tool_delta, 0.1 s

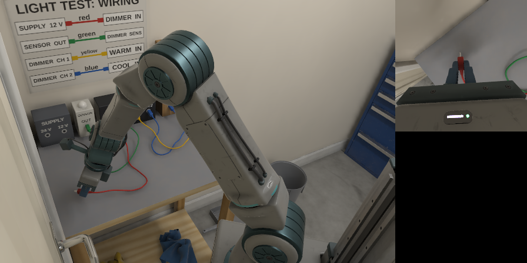R -266 719 607, -37 93 1, 3 0 100, 12. Base. Camera 1616, 5 62 78, 100 -8 0

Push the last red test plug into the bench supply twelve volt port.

R531540484490500524488 B500500500
